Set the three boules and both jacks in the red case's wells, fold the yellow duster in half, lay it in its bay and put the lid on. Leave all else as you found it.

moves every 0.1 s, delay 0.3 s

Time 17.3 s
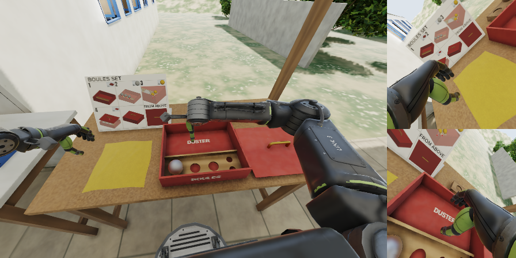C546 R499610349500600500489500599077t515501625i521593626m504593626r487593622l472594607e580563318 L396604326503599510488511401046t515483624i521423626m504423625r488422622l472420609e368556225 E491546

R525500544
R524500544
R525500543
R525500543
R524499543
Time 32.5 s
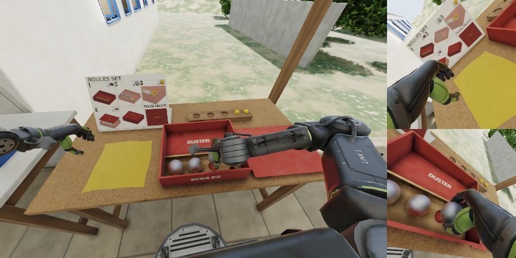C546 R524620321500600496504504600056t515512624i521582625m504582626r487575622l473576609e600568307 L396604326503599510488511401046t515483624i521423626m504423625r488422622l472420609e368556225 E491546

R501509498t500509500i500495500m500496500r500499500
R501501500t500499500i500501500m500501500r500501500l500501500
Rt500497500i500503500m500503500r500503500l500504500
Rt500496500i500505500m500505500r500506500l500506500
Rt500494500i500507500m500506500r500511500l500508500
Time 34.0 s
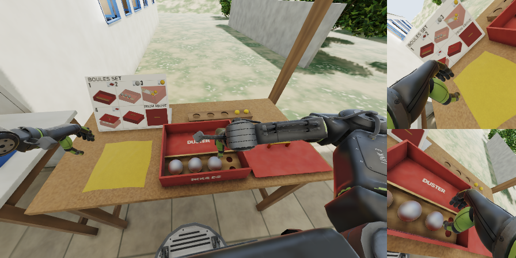C546 R529610328500600497502503600051t515516624i521582626m504582625r487583622l473582611e605561306 L396604326503599510488511401046t515483624i521423626m504423625r488422622l472420609e368556226 E491546

R533500543502497500500t501514498i500493499m500496499
R533500543502497500500t499500500i500499500m500499500
R533500543501497500500t500509498i500494499m500496499
R533500543501498500500t499494500i500501500m500500501
R533500543502498500500e500498500
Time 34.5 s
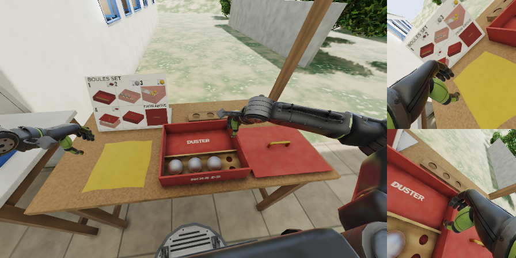C546 R546609352500600498496502600036t516524624i521574625m504576625r487576622l472578609e616559294 L396604326503599510488511401046t515483624i521423626m504423625r488422622l472420609e368556226 E491546

R532501543t500494501m500501500e497497504
R532502543
R531503544501502500500
R529503544501504500500
R528506545501505499500
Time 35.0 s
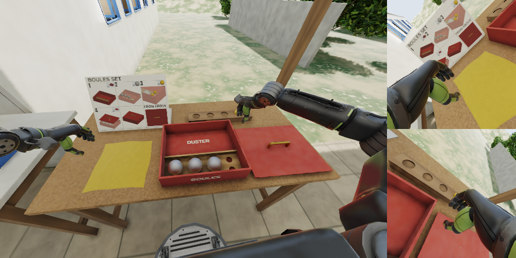C546 R564610377500600499492501600041t515519624i521574625m504575625r487575622l472577609e617559293 L396605326503599510488511401046t515483624i521423626m504423625r488422622l472420609e367556225 E491546

R527507545501506499500
R524506541501507499500
R522506538501507499500
R515504527501506500500
R506502511
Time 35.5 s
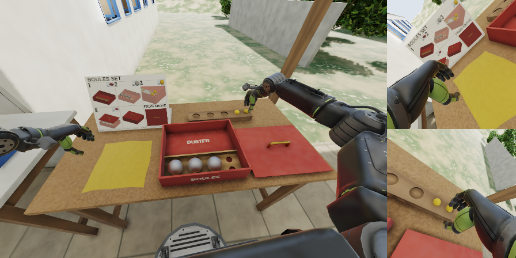C546 R580613402500600500500500600042t515518624i521575625m504575625r487575622l472577609e606561303 L396604326503599510488511401046t515483624i521423626m504423625r488422622l472420609e367556225 E491546

hold
hold
R500500499500500499500
hold
hold
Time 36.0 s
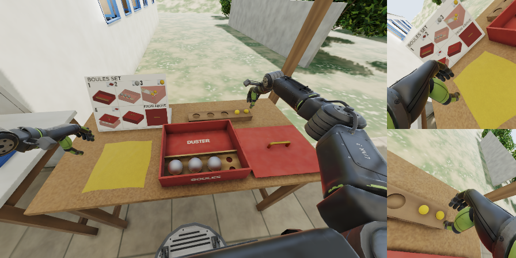C546 R585614411499600500507500600042t515518624i521575625m504575625r487575622l472577609e595563311 L396604326503599510488511401046t515483624i521423626m504423625r488422622l472420609e368556225 E491546

R498512501
R496524502
R496525501
R498520501
R499517500
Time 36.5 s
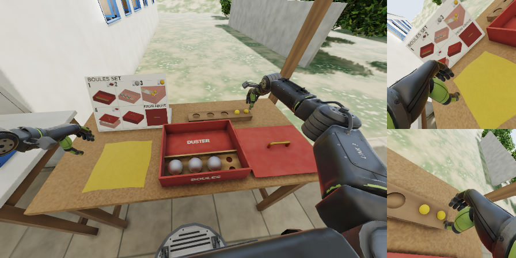C546 R584619412500600500507500600042t515518624i521575625m504575625r487575622l472577609e594564312 L396604326503599510488511401046t515483624i521423626m504423625r488422622l472420609e368556225 E491546

R500514499
R501507498
hold
R500500499
Rt500506500i500495500m500495500r500493500l500494500
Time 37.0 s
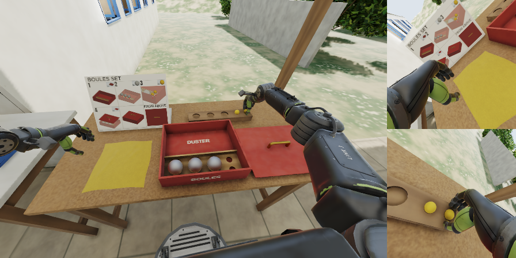C546 R583629413500600500507500600042t515518624i521574625m504575625r487575622l472577609e589569313 L396604326503599510488511401046t515483624i521423626m504423625r488422622l472420609e368556225 E491546

R500499499t500512500i500489500m500489500r500487500l500488500
Rt500512500i500489500m500488500r500492500l500489500
Rt500504499i500499500m500499500r500496499l501496500
Rt501507498i500499499m500501499r500498499l501498500
Rt501511497i500496499m500500499
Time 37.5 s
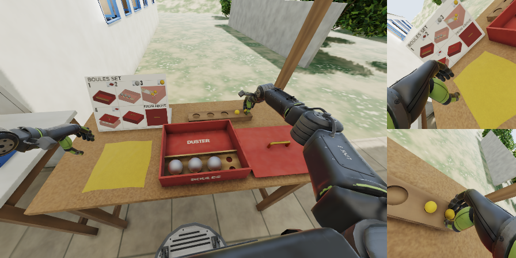C546 R583629413500600500507500600027t515525625i521567625m504568625r487566622l472569609e589570313 L396604326503599510488511401046t515483624i521423626m504423625r488422622l472420609e368556225 E491546

Ri500495499m500497499
Rt500506499i500496499r500499500
R501498499t500505499
R500487499
R500474499t500507499i500496499r500499500l500499500e506485500
